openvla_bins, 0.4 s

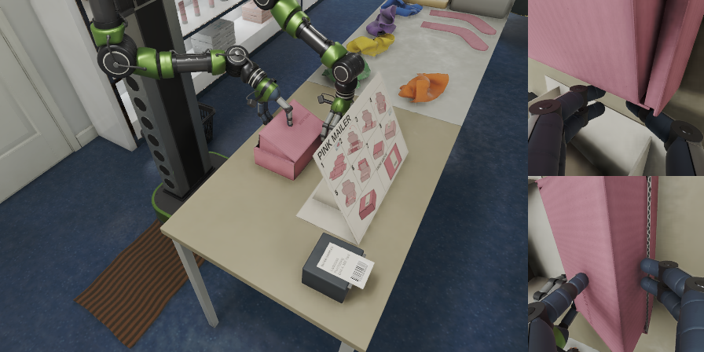R 53 -176 1160, 39 78 49, -73 -7 68, 57, tips 0 -39 146, 12 35 147, -12 35 147. L 218 -124 1181, -31 92 24, 48 -7 88, 22, tips 0 20 146, 12 -20 146, -12 -19 146. Base. Camera 1597, -5 -68 -73

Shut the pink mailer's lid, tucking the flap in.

124 125 129 152 102 151 84 128 126 128 128 130 128 128 130 127 128 128 128 128 128 128 45 128 128 128 128 128 128 128 128 128 128 128 128
